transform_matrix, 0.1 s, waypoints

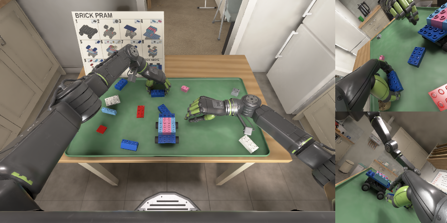R 426 -87 69, 0 70 -72, 1 72 70, 4, tips 15 33 124, 16 60 125, 6 44 74, -10 40 66, -21 39 60. L 606 45 26, -1 0 -100, -4 100 0, 58, tips 15 -9 125, 24 -83 126, 7 -82 125, -10 -40 64, -21 -39 58. Base. Head 0 55. Camera 96 -1 594, 57 0 -82, 0 -100 0
right matrix: -1.000 0.008 0.000 0.426 0.006 0.715 0.699 -0.087 0.006 0.699 -0.715 0.069; gripper: 0.004; thumb: 0.015 0.033 0.124; index: 0.016 0.060 0.125; middle: 0.006 0.044 0.074; ring: -0.010 0.040 0.066; little: -0.021 0.039 0.060
left matrix: -0.999 -0.036 -0.006 0.606 -0.036 0.999 0.003 0.045 0.006 0.004 -1.000 0.026; gripper: 0.058; thumb: 0.015 -0.009 0.125; index: 0.024 -0.083 0.126; middle: 0.007 -0.082 0.125; ring: -0.010 -0.040 0.064; little: -0.021 -0.039 0.058
base: 0.000 0.000 0.000
head: 0.000 0.961

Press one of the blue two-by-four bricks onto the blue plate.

right matrix: -1.000 0.006 0.000 0.426 0.005 0.717 0.697 -0.077 0.005 0.697 -0.717 0.061; thumb: 0.015 0.034 0.124; index: 0.015 0.060 0.125
left matrix: -0.999 -0.032 -0.001 0.606 -0.032 0.999 0.003 0.045 0.001 0.003 -1.000 0.036; gripper: 0.043; thumb: 0.017 -0.045 0.117; index: 0.023 -0.063 0.122; middle: 0.006 -0.062 0.120; ring: -0.010 -0.040 0.060; little: -0.020 -0.039 0.055
head: 0.002 0.960
